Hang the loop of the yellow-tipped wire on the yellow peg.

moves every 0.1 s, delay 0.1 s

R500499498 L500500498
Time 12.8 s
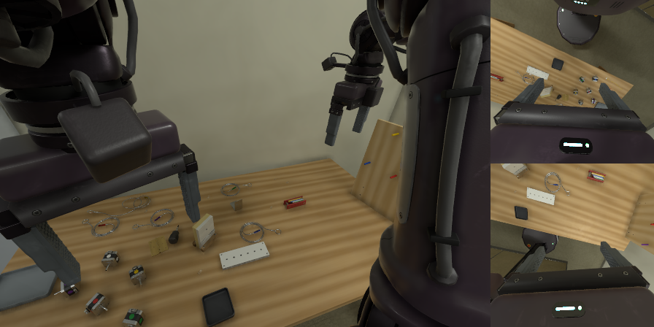C534 R564554364500600500580500560110e534486288 L475547286500600500420500440110e442484211 E463533

B501501497
B503503489
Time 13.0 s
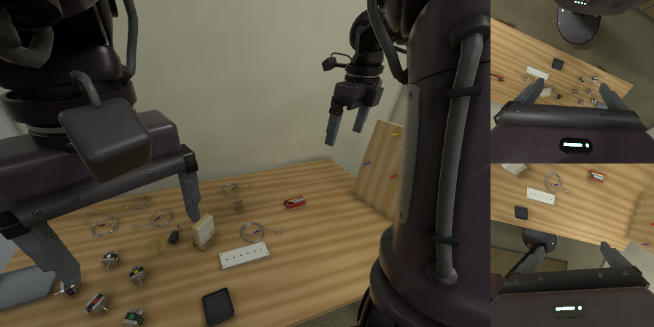C534 R564554364500600500580500560110e534486288 L475547286500600500420500440110e442484211 E463533

B506507479
B510510469
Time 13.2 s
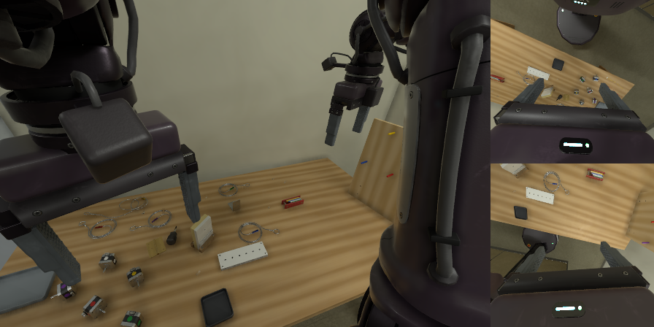C533 R564554364500600500580500560110e534486288 L475547286500600500420500440110e442484210 E463533

B513513459
B516516451
